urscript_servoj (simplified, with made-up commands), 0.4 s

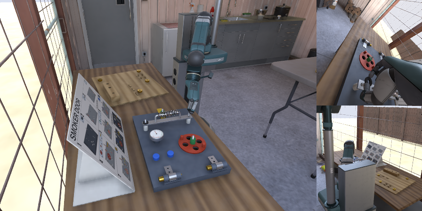R joints 34 56 58 28 -10, 690 -415 92, -5 -9 -99, 90 -44 0, 10, tips 18 29 107, 18 64 108, 6 45 63. Torso joints 630. Base. Camera 1330 -804 581, -80 29 -53, 33 94 1
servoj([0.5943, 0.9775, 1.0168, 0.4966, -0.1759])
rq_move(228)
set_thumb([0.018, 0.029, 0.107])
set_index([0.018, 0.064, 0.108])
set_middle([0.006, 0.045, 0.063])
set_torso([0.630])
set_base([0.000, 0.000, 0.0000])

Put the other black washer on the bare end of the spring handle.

servoj([0.5978, 0.9871, 1.0259, 0.4760, -0.1773])
rq_move(255)
set_thumb([0.018, 0.034, 0.105])
set_index([0.019, 0.056, 0.105])
set_base([0.000, 0.000, 0.0005])
